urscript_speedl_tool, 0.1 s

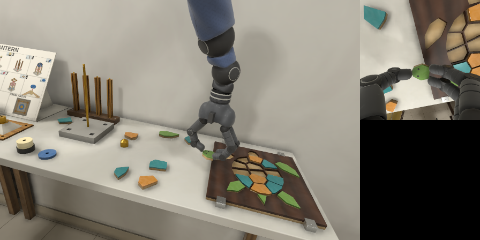R 133 348 569, -1 100 0, 86 1 -52, 35, tips 0 -29 158, 15 29 160, -15 28 160. Base. Camera 409, 5 39 92, 99 -11 0

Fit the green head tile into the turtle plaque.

speedl(in_tool([0.197, 0.073, 0.000, 0.01, 0.02, 1.33]), a=5)
rq_move(222)
set_thumb([0.000, 0.000, 0.000])
set_index([0.000, 0.000, 0.000])
set_middle([0.000, 0.000, 0.000])
set_base([0.000, 0.000, 0.00])
